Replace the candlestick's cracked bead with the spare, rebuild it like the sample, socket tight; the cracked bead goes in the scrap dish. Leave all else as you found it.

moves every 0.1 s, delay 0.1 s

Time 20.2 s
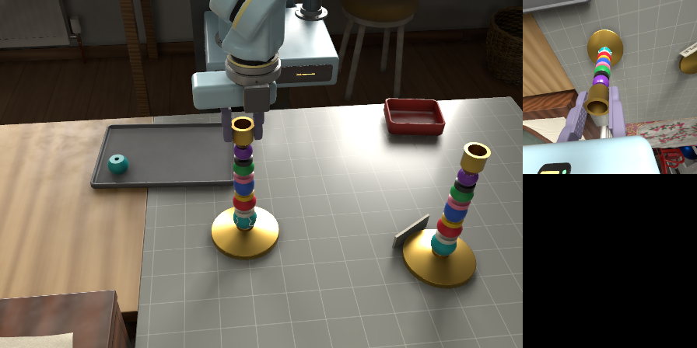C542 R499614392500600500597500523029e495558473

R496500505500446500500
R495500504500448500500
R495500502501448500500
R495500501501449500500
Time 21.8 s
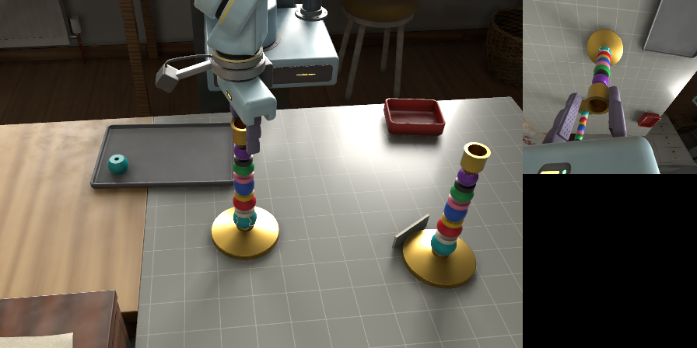C542 R494613394500600500462500592044e484556475

R504500503500531500500
R506500504500546500500
R508500502500551500500
R508500500500552500500
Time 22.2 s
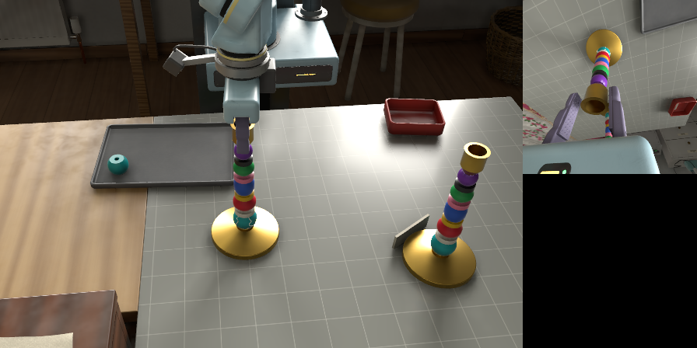C542 R496613396500600500510500600044e486555476

R508500497500553500500
R507500495500553500500
R507501493501554500500
R505501492501553500500
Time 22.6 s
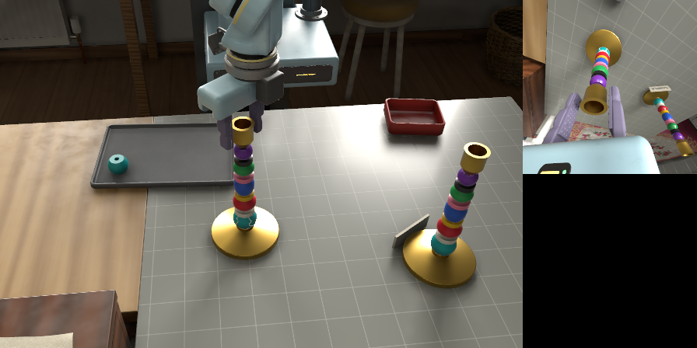C542 R499613394500600500578500562044e492555475

R503500491500555501500
R501500490500557501500
R499500490500556500500
R497500491500557500500
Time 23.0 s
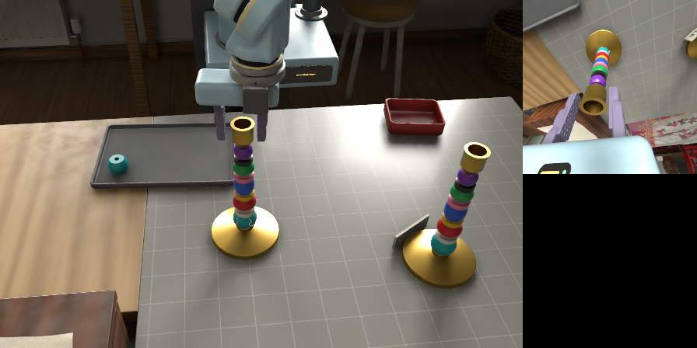C542 R500613390500600500599500484044e498560472

R495500492500557500500
R494501493500557500500
R492501494500556500500
R491500496500557500500
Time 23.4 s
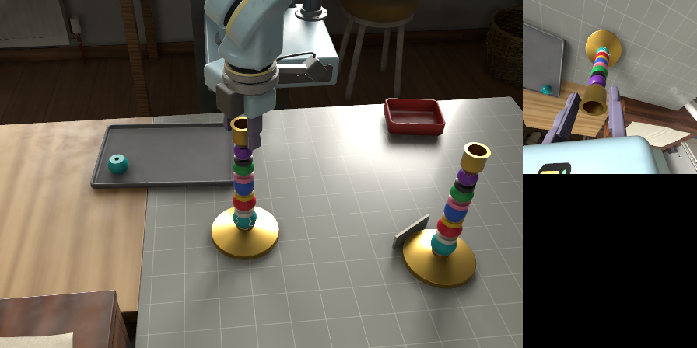C542 R498613387500600500552500415044e500565468

R491500498500556500500
R491500500500555501500
R491500502501553500500
R491501503500554500500
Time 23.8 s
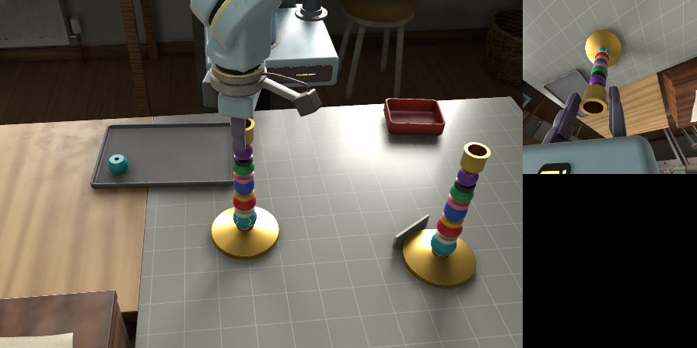C542 R494613386499600500472500404044e501567467

R492500505500554500500
R494499507500554500500
R495500508500553501500e507490507
R497500509500553501500e510490507
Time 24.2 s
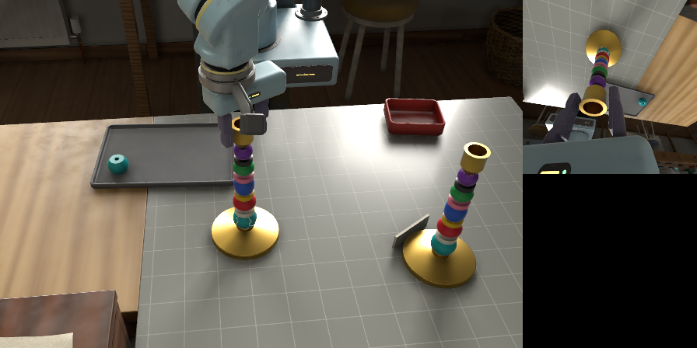C542 R491613389500600501411500454044e504566468

R498499507500544500500
R500500504500523500500
hold
R500500500
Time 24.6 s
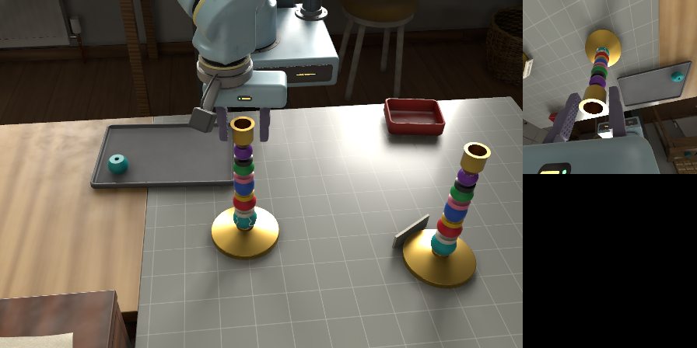C542 R490613391500600501400500504044e507563470

hold
R501500500500500500493
R504500500499500500500
R504500499499500500460
R502500499500500500463
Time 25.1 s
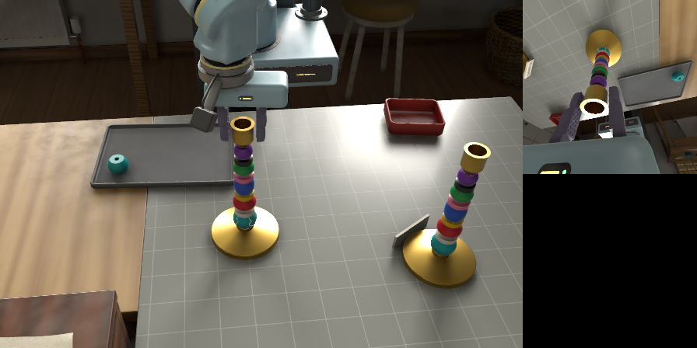C542 R491613391500600500400500503037e508562471

R500500500
hold
hold
hold
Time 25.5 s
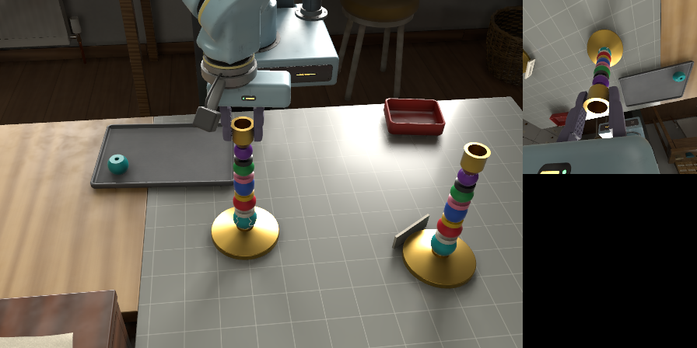C542 R491613391500600500400500503030e508562471

R500500498500490500500
R501500496500469500500
R502500494500452500500
R503500494500447500500
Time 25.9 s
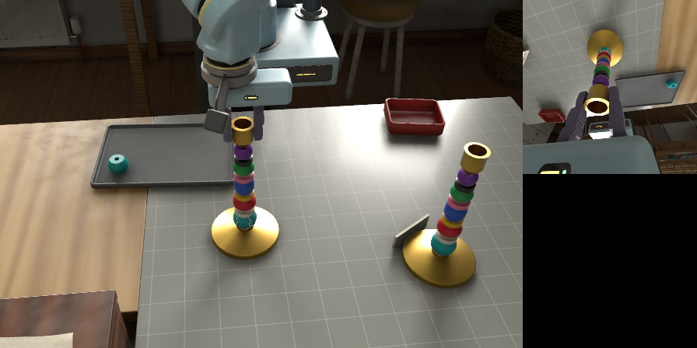C542 R492613390500600500402500482030e506563470

R504500494500446499500
R505500495500446499500
R506500496500446499500
R506500498500447499500
